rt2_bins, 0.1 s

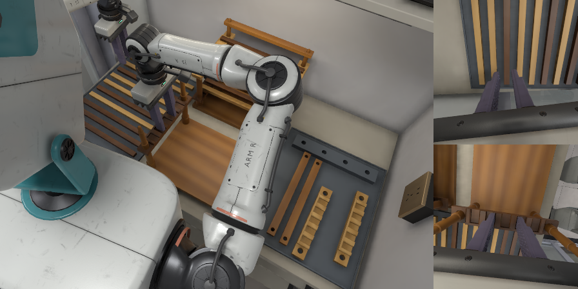R 404 36 153, -1 -8 -100, -99 13 0, 46. L 620 305 97, 0 0 -100, -100 4 0, 25. Base. Camera -10 -249 846, 49 15 -86, 36 -93 4

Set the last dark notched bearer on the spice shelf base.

0 128 128 116 128 128 128 183 128 128 128 128 128 128 206 128 128 128
